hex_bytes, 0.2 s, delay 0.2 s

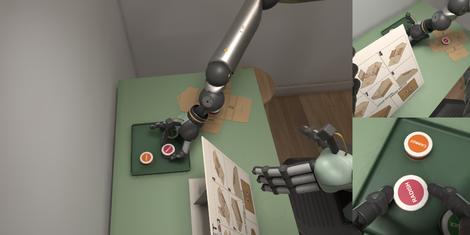R -81 918 508, -60 75 -28, -47 -4 88, 39, tips 0 -30 145, 23 92 137, 0 27 147, -23 93 137. L 186 576 297, -58 61 55, 69 1 72, 126, tips 0 76 145, 23 -74 147, 0 -74 147, -23 -74 147. Camera 955, -5 82 57, 100 6 0

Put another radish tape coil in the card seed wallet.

7A98DA6637D9822821D1E8008108088008008008007E97FE800800800800800800800800800000800800800800800800800800800800800800
